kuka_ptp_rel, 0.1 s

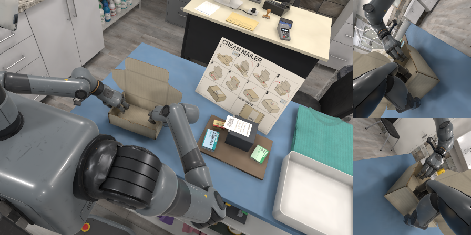R joints 12 41 -30 106 66 -55 -66, 530 -141 901, 34 5 -94, 3 100 7, 34, tips 17 21 124, 26 72 124, 6 72 125, -13 40 66. L joints 34 51 -63 107 61 -34 -39, 530 64 903, 34 -4 -94, -3 100 -6, 35, tips 17 -20 123, 26 -71 125, 6 -72 124, -13 -40 66. Torso joints 787. Base. Camera -105 -315 1767, 62 10 -78, 31 -94 12

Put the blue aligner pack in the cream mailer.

R: GRIP(34.4)
L: PTP_REL {A1 -0.03, A2 -0.12, A3 -0.08, A4 -0.22, A5 0.00, A6 0.12, A7 -0.13}
L: GRIP(34.4)
